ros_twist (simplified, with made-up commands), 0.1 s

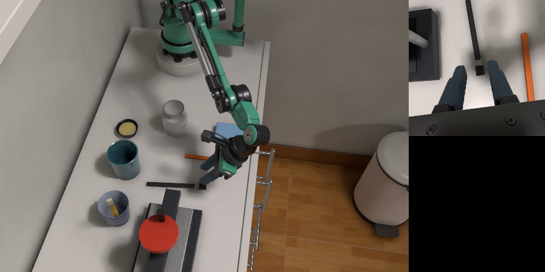R 413 137 866, 5 -55 -83, -100 -9 0, 26. Camera 890 219 1663, -58 -10 -81, -16 99 -1

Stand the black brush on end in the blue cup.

twist: {linear: {x: 0.004, y: 0.003, z: 0.002}, angular: {x: 0.00, y: 0.00, z: 0.00}}
gripper: {position: 0.026}
